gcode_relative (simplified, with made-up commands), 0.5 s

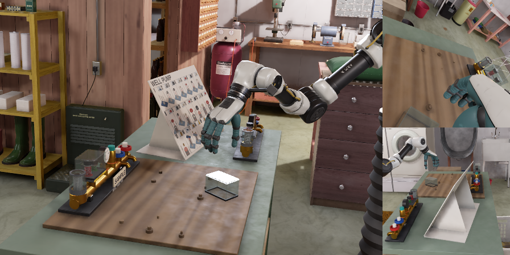R 548 -449 1044, 0 0 -100, 98 -18 0, 70, tips 15 4 125, 21 90 126, 4 90 125, -13 90 122, -27 92 108. Base. Camera 1685 253 1482, -78 -56 -28, -60 80 4

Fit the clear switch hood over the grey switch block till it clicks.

G91 G1 X-1.8 Y-0.6 Z-66.5 A0.0 B0.0 C0.5 S70.1
